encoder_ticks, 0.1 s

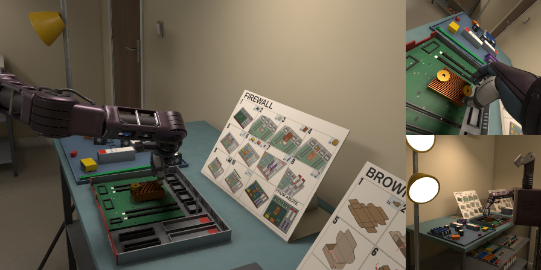R joints 82 97 -95 78 132 -71 -86, 337 -498 71, 0 0 -100, 56 83 0, 36, tips 13 15 105, 19 63 106, 5 64 106, -8 33 56, -18 33 50. Torso joints 647. Base. Camera -354 -1190 554, 74 58 -34, 63 -78 4
2981,3146,962,2931,3549,1239,1065,36,13,15,105,19,63,106,5,64,106,-8,33,56,-18,33,50,647,0,0,2048

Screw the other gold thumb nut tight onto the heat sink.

2971,3140,946,2925,3562,1258,1047,35,13,16,105,19,62,106,5,64,106,-8,34,55,-18,33,50,647,0,0,2048
